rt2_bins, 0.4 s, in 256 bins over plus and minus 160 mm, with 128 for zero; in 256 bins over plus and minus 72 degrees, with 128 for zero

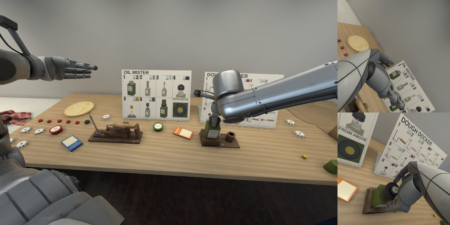R 605 90 141, 0 -2 -100, 100 4 0, 37, tips 13 14 134, 16 88 135, 7 47 80, -10 43 71. L 377 545 358, 91 -32 -24, -24 -92 32, 104, tips 9 10 133, 25 -112 135, 6 -113 135, -11 -113 131. Base. Camera 128 48 494, 69 42 -59, 52 -86 0

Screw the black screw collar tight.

0 127 127 128 128 129 201 162 128 128 128 128 128 128 128 128 128 128 128 128 128 128 128 128 128 128 0 128 128 128 128 128 128 128 128 128 128 128 128 128 128 128
